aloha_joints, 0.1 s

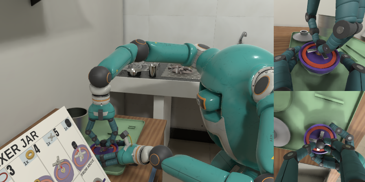R joints 124 23 -94 55 -70 80 67, 582 51 73, 0 1 -100, -98 19 0, 20, tips 0 -18 144, 12 19 146, -12 18 146. L joints 52 56 -42 110 -136 16 -71, 574 58 37, 61 -75 -26, -76 -64 7, 96, tips 0 58 146, 12 -56 147, -12 -54 147. Torso joints 407. Base. Camera 669 868 533, -24 -92 -32, -97 25 0
[0.908, 0.976, -0.737, 1.926, -2.366, 0.281, -1.248, 0.76, 0.000, 0.058, 0.146, 0.012, -0.056, 0.147, -0.012, -0.054, 0.147, 2.166, 0.394, -1.647, 0.966, -1.219, 1.400, 1.173, 0.16, 0.000, -0.018, 0.144, 0.012, 0.019, 0.146, -0.012, 0.018, 0.146, 0.407, 0.000, 0.000, 0.000]

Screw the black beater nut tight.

[0.908, 0.977, -0.738, 1.925, -2.365, 0.280, -1.248, 0.64, 0.000, 0.031, 0.146, 0.012, -0.035, 0.147, -0.012, -0.033, 0.147, 2.147, 0.396, -1.603, 0.975, -1.265, 1.416, 0.681, 0.16, 0.000, -0.019, 0.144, 0.012, 0.019, 0.146, -0.012, 0.019, 0.146, 0.407, 0.000, 0.000, 0.000]
